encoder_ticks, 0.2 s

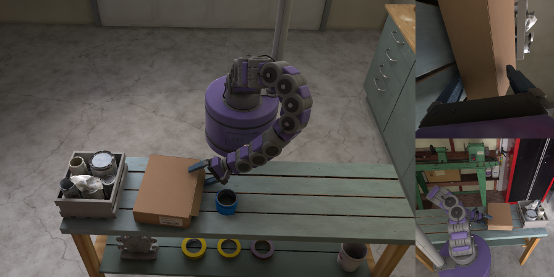R joints -4 20 -26 33 139 -9 86, 373 -188 56, 1 -87 -49, 1 -49 87, 94. Torso joints 191. Base. Camera 1392 -115 1288, -71 -2 -70, -3 100 0
2005,2274,1755,2425,3629,1940,3023,94,191,0,0,2048

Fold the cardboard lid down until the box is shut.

1982,2275,1760,2429,3639,1943,3035,94,191,0,0,2048
